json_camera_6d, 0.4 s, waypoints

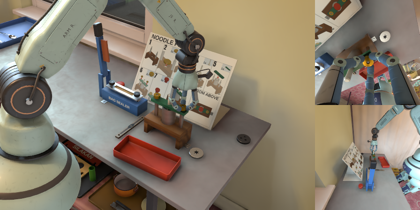R 91 3 1173, -4 82 58, -18 56 -81, 19, tips 0 -16 145, 19 2 145, -9 15 145. Base. Camera 1586, 5 -81 -58
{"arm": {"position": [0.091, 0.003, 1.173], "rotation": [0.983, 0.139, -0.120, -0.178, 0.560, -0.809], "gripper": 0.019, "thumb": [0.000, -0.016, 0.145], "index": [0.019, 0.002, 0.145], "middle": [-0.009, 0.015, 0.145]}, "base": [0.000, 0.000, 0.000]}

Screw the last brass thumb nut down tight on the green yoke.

{"arm": {"position": [0.091, 0.002, 1.172], "rotation": [0.982, 0.141, -0.124, -0.182, 0.559, -0.809], "gripper": 0.028, "thumb": [0.000, -0.022, 0.145], "index": [0.024, 0.004, 0.146], "middle": [-0.013, 0.018, 0.145]}, "base": [0.000, 0.000, 0.000]}
